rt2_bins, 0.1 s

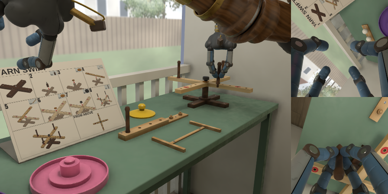R 428 -430 189, 0 1 -100, 91 -41 0, 11, tips 0 -16 178, 15 0 179, 0 14 179, -14 0 179. L 503 420 357, 81 0 -58, -57 -14 -81, 70, tips 0 45 179, 45 0 179, 0 -45 179, -45 0 179. Base. Camera -20 666 382, 60 -76 -25, -79 -62 0

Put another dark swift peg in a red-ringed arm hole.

0 122 110 131 128 129 133 255 128 128 128 128 128 128 128 128 128 128 128 128 128 128 128 128 128 128 164 128 128 128 128 128 128 128 128 128 128 128 128 128 128 128
